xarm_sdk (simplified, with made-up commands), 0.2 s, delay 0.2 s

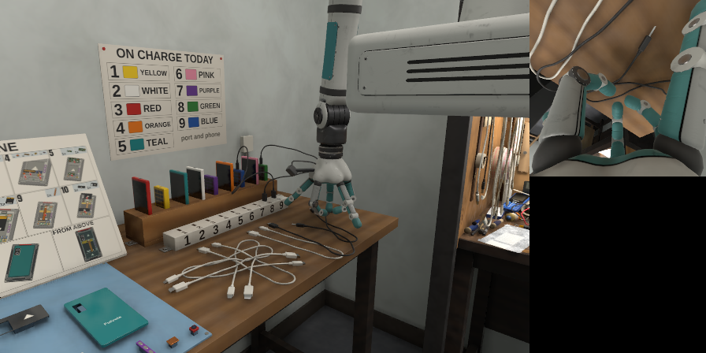R 427 -193 48, 0 0 -100, -12 -99 0, 21, tips 0 -18 132, 113 -36 129, 11 15 133, -11 14 132, -112 -37 130. Base. Camera -32 560 354, 65 -72 -23, -74 -67 -1
arm.set_servo_cartesian([427.0, -193.2, 48.5, -180.0, -0.2, -6.7])
arm.set_gripper_position(111)
arm.move_thumb(0.0, -18.2, 132.4)
arm.move_index(112.7, -36.5, 129.4)
arm.move_middle(10.8, 15.0, 132.6)
arm.move_ring(-11.0, 14.5, 132.3)
arm.move_little(-112.2, -36.8, 129.7)
base.move(0.0, 0.0, 0.0)

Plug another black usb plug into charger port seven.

arm.set_servo_cartesian([427.0, -193.0, 76.0, -179.9, 0.0, -6.7])
arm.set_gripper_position(113)
arm.move_thumb(0.0, -18.1, 132.4)
arm.move_index(113.0, -36.4, 129.3)
arm.move_middle(11.0, 15.1, 132.7)
arm.move_ring(-11.1, 14.5, 132.2)
arm.move_little(-113.0, -37.1, 129.2)
base.move(-0.1, 0.0, 0.0)
